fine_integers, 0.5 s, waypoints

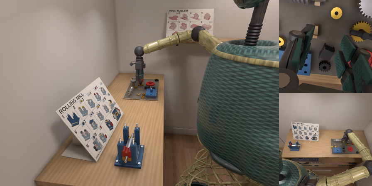R 799 -339 120, -1 1 -100, 29 -96 -1, 47. Base. Camera 43 771 624, 51 -74 -44, -83 -56 -1
79888,-33913,11992,-30973,-4637,111,4683,0,0,0

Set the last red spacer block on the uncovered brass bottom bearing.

88480,-48460,8461,-31077,-4317,-79,4740,-2,0,-1
